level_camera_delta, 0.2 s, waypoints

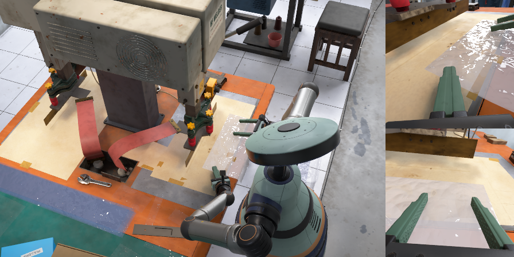R 166 1742 1518, -86 35 37, 40 0 92, 80. L 37 1742 1262, -20 33 92, 98 -1 21, 0. Camera 2456, -3 75 66, 100 4 0

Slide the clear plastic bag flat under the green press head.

R493503500499500499500 L494503501498500500500
